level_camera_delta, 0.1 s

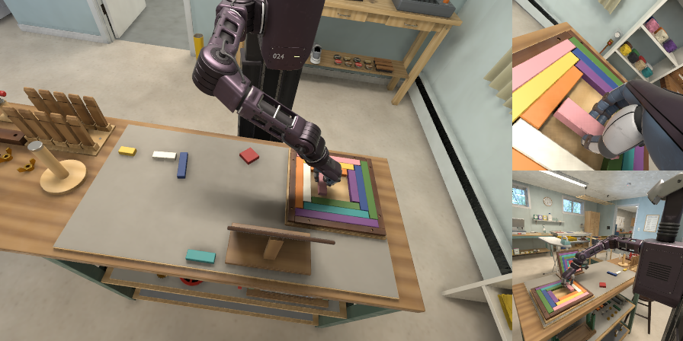R 256 604 417, 0 100 0, 99 0 -13, 19, tips 13 24 104, 20 55 105, 5 55 105, -8 36 47, -19 35 42. Base. Camera 665, 7 81 59, 100 -9 0

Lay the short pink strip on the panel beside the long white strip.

R499511500501500500485t502518494i499490497m500491497r500500500l500500501
